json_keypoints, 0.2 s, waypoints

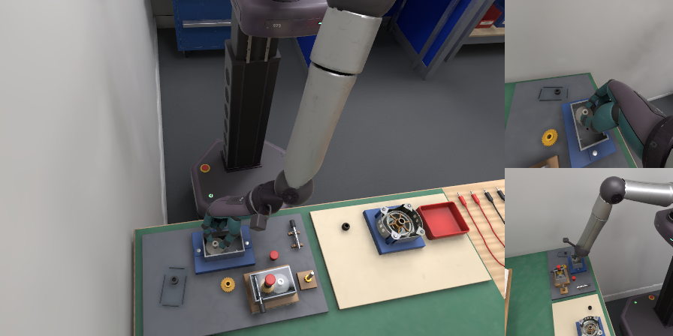R 535 -247 77, 35 -29 -89, -64 -77 0, 8, tips 15 31 124, 15 63 125, 6 44 72, -10 41 64, -21 40 58. Camera 806 -297 803, -51 21 -83, 25 97 9
{"arm": {"points": [493.2, -212.0, 183.7, 543.9, -236.0, 76.8, 526.2, -257.1, 76.7], "thumb": [14.9, 30.8, 124.2], "index": [15.3, 62.7, 125.0], "middle": [6.1, 43.9, 71.8], "ring": [-10.0, 41.1, 64.3], "little": [-21.5, 40.2, 57.8]}}

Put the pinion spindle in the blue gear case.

{"arm": {"points": [503.9, -192.4, 201.7, 556.5, -214.0, 95.1, 540.0, -236.3, 95.2], "thumb": [14.7, 30.7, 124.1], "index": [14.8, 62.8, 125.0], "middle": [6.1, 43.9, 73.4], "ring": [-10.2, 41.1, 65.2], "little": [-21.5, 39.2, 58.8]}}
